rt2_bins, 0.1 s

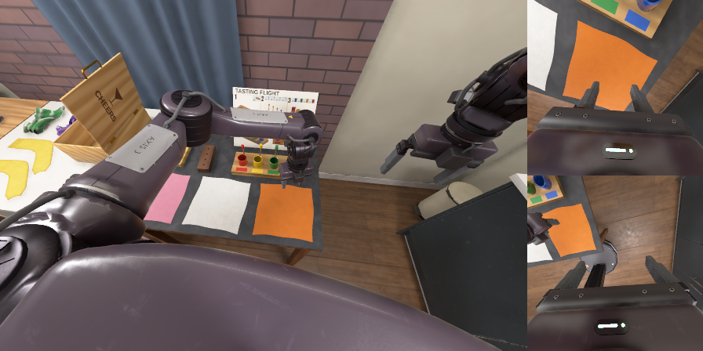R 437 -267 406, 0 0 -100, 0 -100 0, 110. L 499 -4 149, 0 0 -100, 44 -90 0, 57. Base. Camera 125 15 751, 53 14 -84, 25 -97 0

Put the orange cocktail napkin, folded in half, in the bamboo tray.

0 128 128 128 128 128 128 0 125 132 125 128 128 142 134 128 128 128
